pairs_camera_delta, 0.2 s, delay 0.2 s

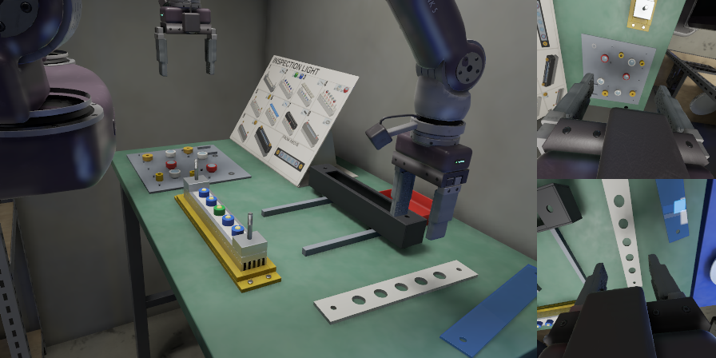R 222 59 611, -4 92 39, 43 37 -82, 64. L -176 -238 888, -5 92 39, -88 15 -45, 94. Base. Camera 405, 5 -92 -39

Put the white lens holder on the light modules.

R: position x=-6 y=+77 z=+31 rotation rx=+0.4 ry=-0.1 rz=+0.2 | L: position x=+0 y=+0 z=+0 | base forward=+0 left=+0 turn_left=+0.0
